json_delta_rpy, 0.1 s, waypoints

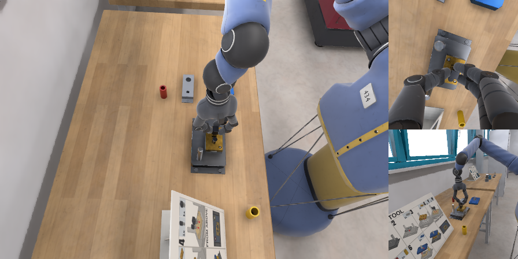R 598 -47 106, -7 -2 -100, -99 -11 7, 8, tips 0 -16 175, 15 10 176, -15 18 178. Base. Camera 728 304 801, -8 -45 -89, -99 11 4

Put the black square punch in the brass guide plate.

{"arm": {"position": {"x": -0.4, "y": -0.4, "z": -4.7}, "grip": 0.00, "thumb": {"thumb_x": 0.0, "thumb_y": 8.5, "thumb_z": -3.1}, "index": {"index_x": 0.0, "index_y": -0.5, "index_z": 0.4}, "middle": {"middle_x": 0.0, "middle_y": -13.0, "middle_z": -5.0}}, "base": {"forward": 0.4, "left": -0.2, "turn_left": 0.0}}
